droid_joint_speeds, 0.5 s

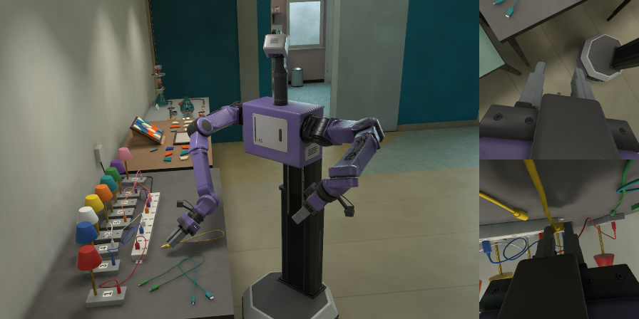R joints 95 -6 34 70 -114 -64 -33, 662 -62 869, 78 -23 -58, 29 96 1, 16. L joints 131 64 34 61 9 -109 -61, 527 466 1117, 6 -64 -77, -99 -15 5, 40. Torso joints 815. Base. Camera 1472 1162 1757, -66 -66 -36, -70 71 -4

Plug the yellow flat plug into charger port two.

[0.13, 0.05, 0.04, 0.12, 0.06, 0.02, 0.00, 1.00, 0.00, 0.00, 0.00, 0.00, 0.01, 0.00, 0.00, 0.57, 0.000, 0.000, 0.000, 0.000]
